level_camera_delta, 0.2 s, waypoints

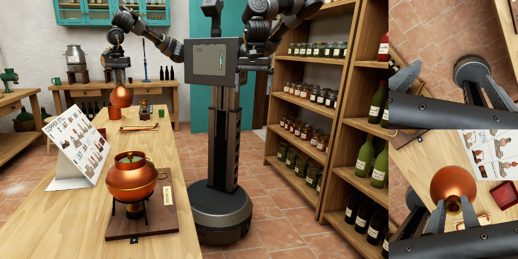R -364 158 1169, 0 100 -1, -100 0 6, 27. L 223 155 909, 0 100 0, -85 0 53, 110. Base. Camera 542, 0 33 95, 100 1 0

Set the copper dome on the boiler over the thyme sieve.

R501500498501501500473 L501501498500500500500 B560504563
